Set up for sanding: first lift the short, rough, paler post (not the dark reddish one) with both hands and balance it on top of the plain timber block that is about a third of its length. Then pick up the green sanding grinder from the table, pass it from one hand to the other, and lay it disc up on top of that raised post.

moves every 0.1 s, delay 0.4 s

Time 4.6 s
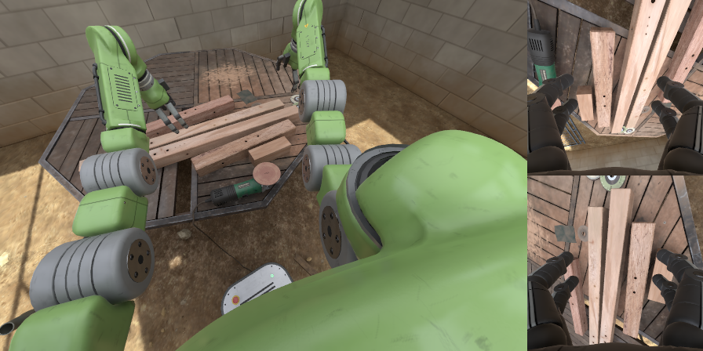C557 R526606446492592538551537422104t518440647i518560647m482560647r482440647e533566346 L418608384509596525448483584103t518560647i518440647m482440647r482560647e429574298

R499519497e500520501 L500520498e501519501
R500520497e500521501 L500521498e501520501
R500522497e501522501 L500522497e501521500
R500519498e500518501 L500518498e501517500
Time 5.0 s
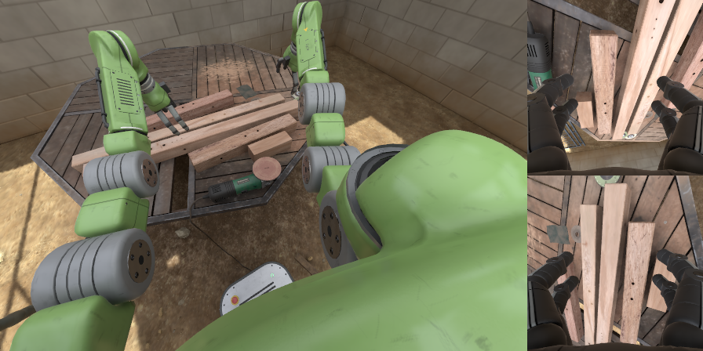C557 R526609446492592538551537422104t518440647i518560647m482560647r482440647e533568346 L418610384509596525448483583103t518560647i518440647m482440647r482560647e429576297

R499518498e500517501 L500517498e501516500
R499517498e500517501 L500518497e501517500
R500516497e500516501 L500517497e501516500
R500515497e501515501 L499515498e501514501
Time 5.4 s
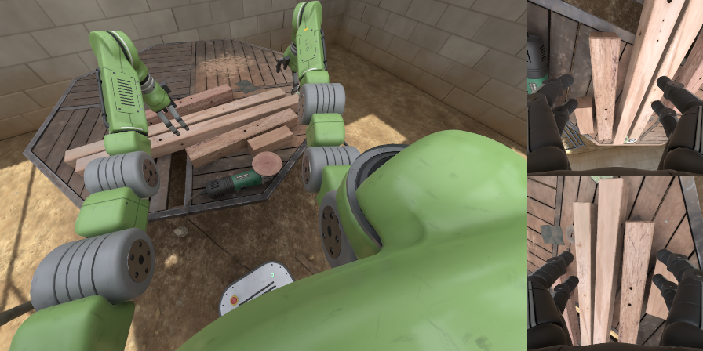C557 R526609445492592538551537422104t518440647i518560647m482560647r482440647e533569346 L418611384509596525448483584103t518560647i518440647m482440647r482560647e429576298

R500517498e500518501 L499517498e501516501
R499519498e500520501 L500520497e501519500
R499518498e500517501 L500518498e501517500
R500517498e500517501 L500518498e501516500
